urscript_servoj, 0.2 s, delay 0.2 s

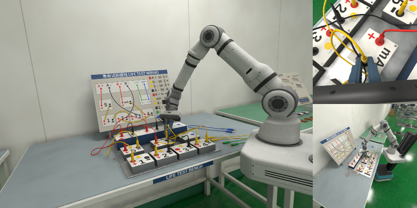R joints 4 38 108 44 53 -137, 552 88 82, -10 57 -82, 99 16 0, 11. Torso joints 512. Base. Camera 33 874 421, 58 -79 -19, -81 -58 -7
servoj([0.0751, 0.6709, 1.8814, 0.7757, 0.9250, -2.3957])
rq_move(231)
set_torso([0.512])
set_base([0.000, 0.000, 0.0000])

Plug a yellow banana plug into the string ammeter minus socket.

servoj([0.0804, 0.6773, 1.8860, 0.7912, 0.9252, -2.4183])
rq_move(255)
set_base([0.000, 0.000, -0.0001])
